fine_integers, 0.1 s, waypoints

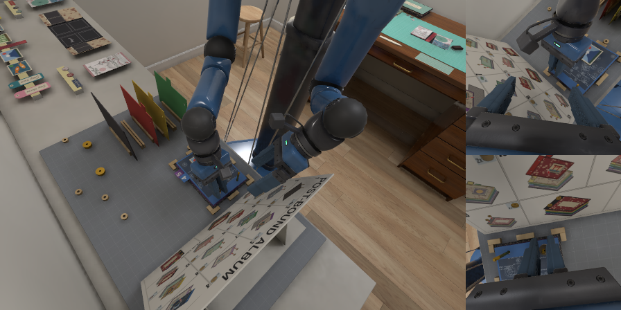R 450 186 72, 0 38 -93, 100 0 1, 16. L 398 254 198, 56 -32 -76, -76 -57 -32, 94. Base. Camera 651 390 670, -43 -37 -82, -74 67 8
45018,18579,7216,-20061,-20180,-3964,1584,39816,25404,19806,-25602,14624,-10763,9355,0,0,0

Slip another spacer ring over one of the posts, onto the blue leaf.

45015,18574,6455,-20065,-20178,-3961,812,39860,25322,19792,-25622,14615,-10765,9355,20,39,8
